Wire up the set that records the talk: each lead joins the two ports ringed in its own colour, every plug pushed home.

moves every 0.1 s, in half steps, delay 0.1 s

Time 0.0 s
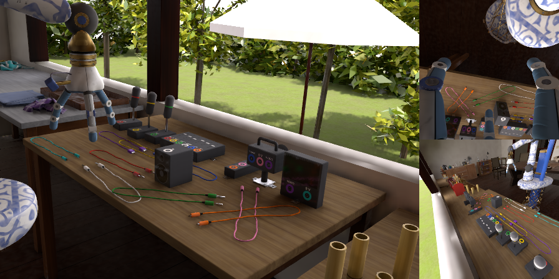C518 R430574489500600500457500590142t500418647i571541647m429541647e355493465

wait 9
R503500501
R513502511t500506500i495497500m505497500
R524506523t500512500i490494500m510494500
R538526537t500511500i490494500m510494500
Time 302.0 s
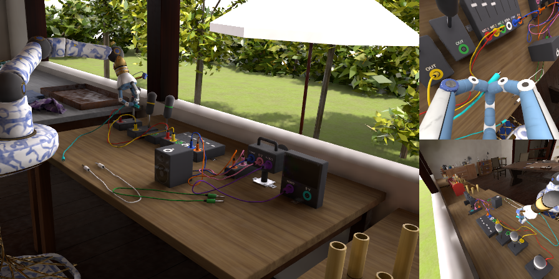C518 R425610699539584462470473408001t500490633i505503630m492506633e328550686

B500488500
B500480500
B500472500
B500465500
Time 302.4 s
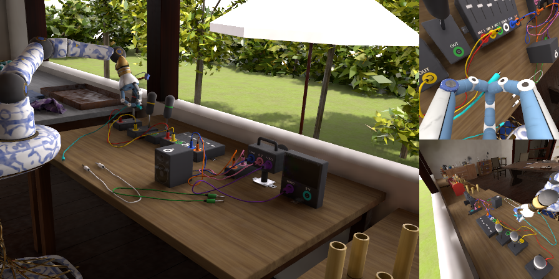C518 R430610694540584462470473408001t500490633i505503630m492506633e334550680

B500459500
B500453500
B500447500
B500443500
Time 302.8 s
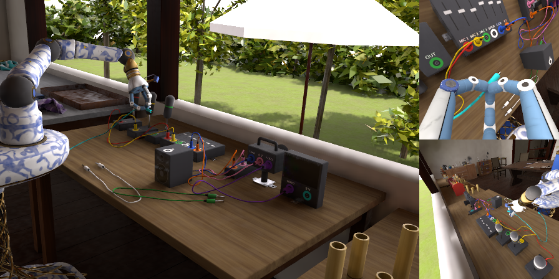C518 R445610678540584462470473408001t500490633i505503630m492506633e348550665

B500440500
B500437500
B500436500
B500436500
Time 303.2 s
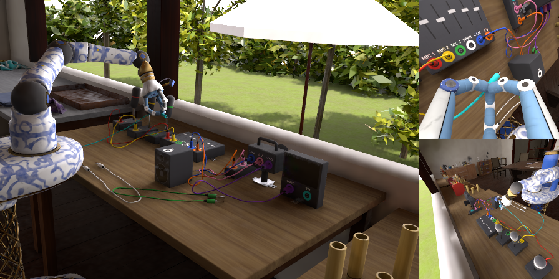C518 R464610658539584462470473408001t500490633i505503630m492506633e367550644

B500436501
B499437501
B499440500
B500445499
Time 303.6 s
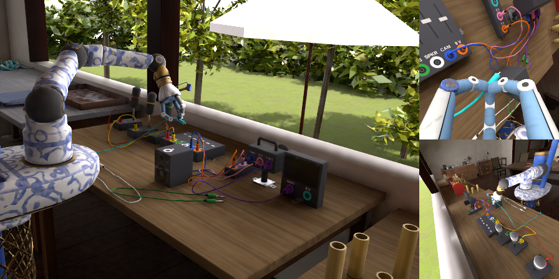C518 R483610637539584462470473408001t500490633i505503630m492506633e386550624

B500450500
B500455500
B500461500
B500467500
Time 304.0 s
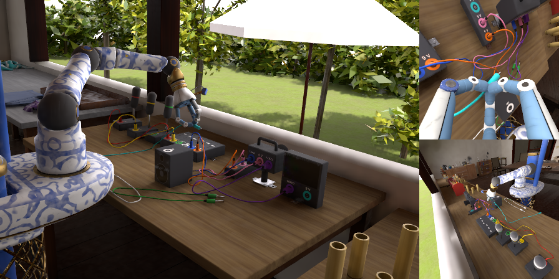C518 R497610622539584462470473408001t500490633i505503630m492506633e400550609

B500475500
B500483500
B500491500
hold
